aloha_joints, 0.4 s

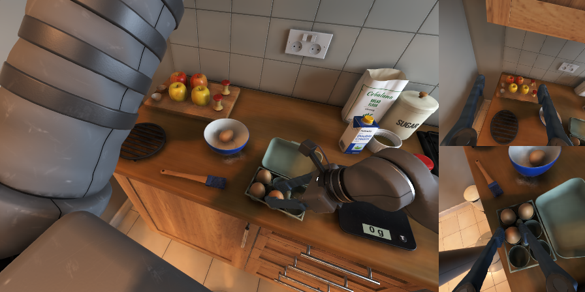R joints 66 37 -75 129 -131 78 -16, 394 29 953, 9 57 -81, 99 -16 0, 35. L joints 131 -12 73 127 59 130 -150, 391 538 1343, 89 17 -43, 19 -98 1, 124. Camera 90 37 1426, 60 32 -73, 47 -88 0
[2.278, -0.213, 1.271, 2.213, 1.021, 2.273, -2.613, 1.00, 1.152, 0.653, -1.308, 2.244, -2.282, 1.364, -0.273, 0.29]

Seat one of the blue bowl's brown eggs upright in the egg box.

[2.096, -0.333, 1.206, 2.278, 1.146, 2.338, -2.524, 0.61, 1.173, 0.662, -1.291, 2.255, -2.255, 1.381, -0.276, 0.41]
